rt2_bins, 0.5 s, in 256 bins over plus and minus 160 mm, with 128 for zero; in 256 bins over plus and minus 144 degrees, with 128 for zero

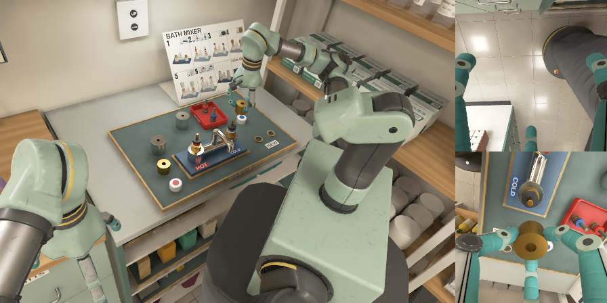R 358 -458 194, 1 0 -100, 76 -65 0, 36, tips 0 -26 146, 22 13 146, -23 13 146. L 379 246 271, 0 0 -100, 0 -100 0, 142, tips 0 82 147, 71 -41 147, -71 -41 147. Base. Camera 115 401 818, 21 -69 -69, -90 -42 14

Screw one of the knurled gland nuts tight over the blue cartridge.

0 131 143 93 128 128 133 217 128 128 128 128 128 128 128 128 128 128 128 128 128 128 128 0 128 128 128 128 128 128 128 128 128 128 128 128
